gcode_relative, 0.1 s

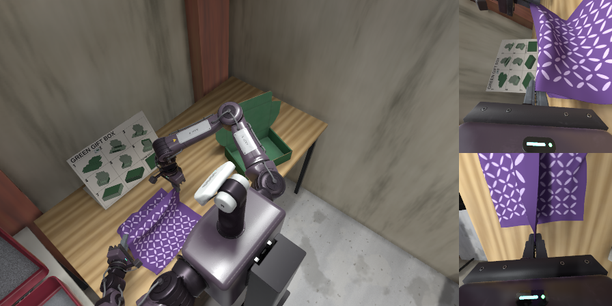R 464 -127 921, -14 0 -99, 99 0 -14, 2. L 461 166 905, 66 -71 -26, -37 0 -93, 2. Base. Camera -177 302 2073, 40 -50 -77, -77 -64 1

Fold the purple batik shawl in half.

T1 G91 G1 X6.1 Y-2.1 Z-1.3 A0.0 B0.0 C0.0 S4.2
T2 G91 G1 X3.4 Y-1.5 Z-1.1 A0.4 B0.3 C0.0 S0.3
